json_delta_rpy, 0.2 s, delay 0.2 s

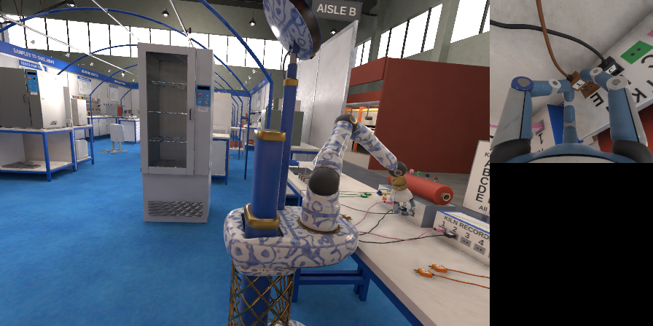R 592 201 900, 42 11 -90, 86 27 43, 16, tips 0 -10 132, 24 10 147, -12 2 143. Base. Camera -327 -796 1325, 11 97 -20, 99 -10 6

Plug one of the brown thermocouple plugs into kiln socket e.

{"arm": {"position": {"x": 3.3, "y": 0.6, "z": 0.6}, "grip": 0.01}}
